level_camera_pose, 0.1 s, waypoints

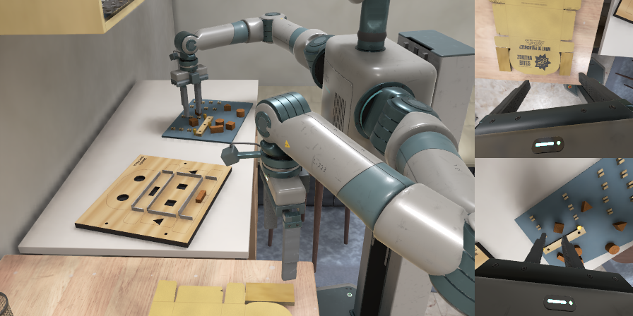R -184 685 1542, 0 100 0, 81 0 59, 41. L 63 554 634, 0 100 0, -16 0 99, 128. Base. Camera 761, -1 50 87, 100 3 0
R454671636500600500581500559041 L516638408500600500484500599128 B500500500

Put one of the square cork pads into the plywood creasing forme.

R453675642500600500583500556041 B499500500
